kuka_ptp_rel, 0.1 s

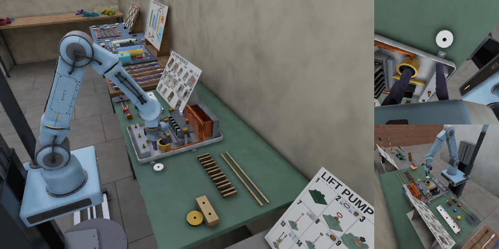R joints -3 22 -10 127 -2 36 -148, 448 -40 101, 1 0 -100, -82 -58 -1, 52. Torso joints 455. Base. Camera 284 -844 772, 30 77 -57, 92 -38 -3

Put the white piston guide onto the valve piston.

PTP_REL {A1 1.94, A2 0.45, A3 -0.12, A4 1.62, A5 1.11, A6 -2.40, A7 -0.43}
GRIP(59.6)
